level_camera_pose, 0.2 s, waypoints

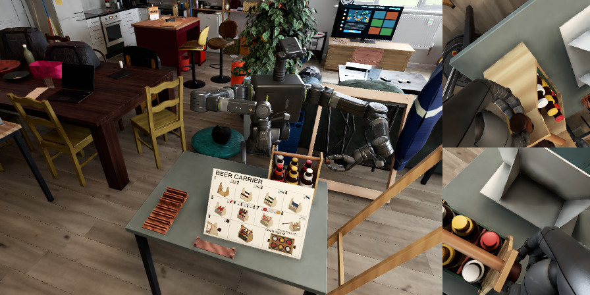R 246 755 1016, 30 89 35, -23 42 -88, 14, tips 15 25 124, 16 66 125, 6 44 69, -10 40 61, -21 39 55. L 519 757 947, -97 1 23, -1 -100 0, 24, tips 16 -28 124, 24 -67 125, 5 -67 125, -10 -43 56, -22 -42 51. Base. Camera 993, 1 59 81, 100 -1 0
R562689504530589535477542412014t500500500i500500500m500500500r500500500l500500500 L630689487403501523499400500024t500500500i500500500m500500500r500500500l500500500 B500500500

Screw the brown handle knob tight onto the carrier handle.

R562689504530589535477542412001t502520494i502480494m500500498r500500498l500500498 L630690487403501523499400500009t502481495i498511497m500508497
